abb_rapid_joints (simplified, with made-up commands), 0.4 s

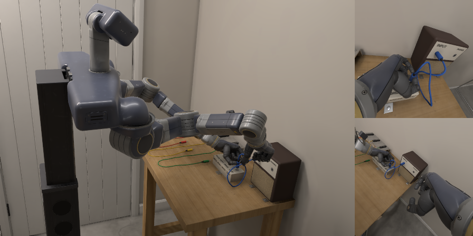R joints -29 80 70 101 -41 -116 -67, 501 -222 254, -8 20 -98, 94 34 0, 15, tips 18 26 106, 17 68 108, 6 44 74, -10 40 66, -21 39 60. L joints 32 73 -113 69 32 0 116, 631 17 75, 7 -81 -58, -100 -9 0, 8, tips 18 -31 107, 18 -61 108, 7 -46 62, -11 -43 56, -22 -42 51. Torso joints 639. Base. Camera -156 -1070 867, 37 84 -41, 93 -37 7
T_ROB_R: MoveAbsJ [-29.0,80.3,69.6,100.6,-41.4,-115.6,-67.1], v10, fine, tool0;
T_ROB_R: g_MoveTo 14.8;
T_ROB_R: Set_thumb [17.5,25.9,106.1];
T_ROB_R: Set_index [17.2,67.8,107.6];
T_ROB_R: Set_middle [6.4,43.6,74.4];
T_ROB_R: Set_ring [-9.9,40.2,66.2];
T_ROB_R: Set_little [-21.5,39.2,59.8];
T_ROB_L: MoveAbsJ [32.1,73.0,-113.2,69.0,31.9,-0.4,115.9], v10, fine, tool0;
T_ROB_L: g_MoveTo 7.9;
T_ROB_L: Set_thumb [18.0,-30.6,106.6];
T_ROB_L: Set_index [18.2,-61.2,108.2];
T_ROB_L: Set_middle [6.5,-45.7,62.3];
T_ROB_L: Set_ring [-10.6,-43.2,56.2];
T_ROB_L: Set_little [-21.9,-41.5,51.1];
Set_torso [639.0];
Set_base [0.0,0.0,0.0];

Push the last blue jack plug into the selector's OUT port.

T_ROB_R: MoveAbsJ [-29.0,80.2,69.7,100.7,-41.4,-115.6,-67.2], v10, fine, tool0;
T_ROB_R: g_MoveTo 15.1;
T_ROB_R: Set_thumb [17.4,25.8,106.0];
T_ROB_R: Set_index [17.2,68.4,107.2];
T_ROB_R: Set_middle [6.3,43.9,74.5];
T_ROB_R: Set_ring [-10.0,40.3,65.7];
T_ROB_R: Set_little [-21.2,39.2,59.9];
T_ROB_L: MoveAbsJ [24.5,87.3,-123.2,73.3,37.6,-11.2,120.7], v150, fine, tool0;
T_ROB_L: g_MoveTo 10.8;
T_ROB_L: Set_thumb [18.0,-28.8,106.7];
T_ROB_L: Set_index [17.2,-64.9,108.3];
T_ROB_L: Set_middle [6.5,-43.5,72.1];
T_ROB_L: Set_ring [-10.0,-40.8,62.0];
T_ROB_L: Set_little [-21.4,-39.9,55.8];
Set_base [0.1,0.1,0.0];
